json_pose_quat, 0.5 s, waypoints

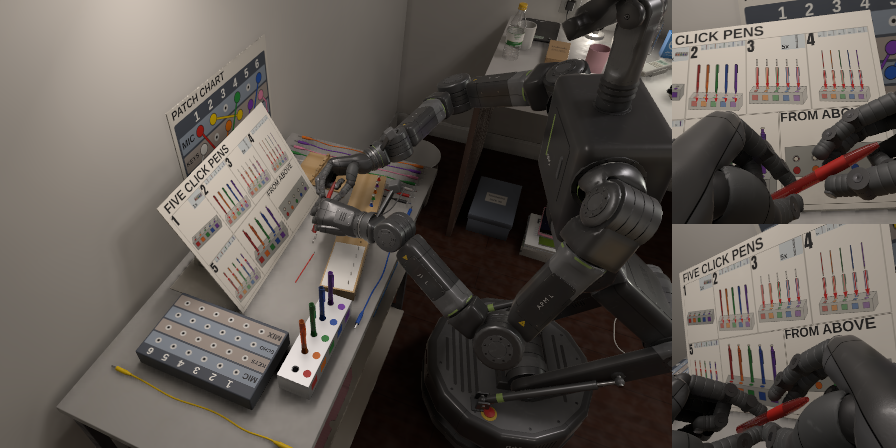R 581 9 892, 26 85 -46, 96 -20 18, 18, tips 15 30 124, 24 63 126, 6 63 125, -10 41 66, -22 40 58. L 594 51 872, 45 -58 -68, -87 -10 -48, 0, tips 15 -35 124, 16 -56 126, 7 -44 67, -10 -41 59, -22 -40 54. Base. Camera 441 916 1695, 10 -71 -70, -99 -14 0
{"right": {"position": [0.581, 0.009, 0.892], "rotation": [0.265, -0.632, -0.576, -0.446], "gripper": 0.018, "thumb": [0.015, 0.030, 0.124], "index": [0.024, 0.063, 0.126], "middle": [0.006, 0.063, 0.125], "ring": [-0.010, 0.041, 0.066], "little": [-0.022, 0.040, 0.058]}, "left": {"position": [0.594, 0.051, 0.872], "rotation": [0.038, 0.627, -0.670, 0.396], "gripper": 0.000, "thumb": [0.015, -0.035, 0.124], "index": [0.016, -0.056, 0.126], "middle": [0.007, -0.044, 0.067], "ring": [-0.010, -0.041, 0.059], "little": [-0.022, -0.040, 0.054]}, "base": [0.000, 0.000, 0.000]}

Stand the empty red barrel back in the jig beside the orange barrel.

{"right": {"position": [0.572, -0.024, 0.915], "index": [0.024, 0.064, 0.126], "middle": [0.006, 0.064, 0.125], "little": [-0.022, 0.039, 0.059]}, "left": {"thumb": [0.017, -0.040, 0.123], "index": [0.016, -0.051, 0.123], "little": [-0.021, -0.040, 0.054]}}
